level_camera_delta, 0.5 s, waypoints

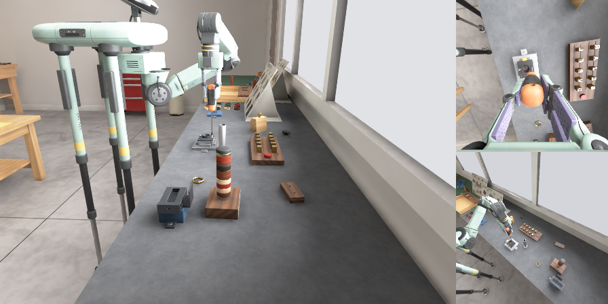R -63 204 1157, 0 100 1, 98 0 -20, 31. Base. Camera 417, 0 36 93, 100 0 0

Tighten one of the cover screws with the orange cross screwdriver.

R499503500499631500491 B500500500
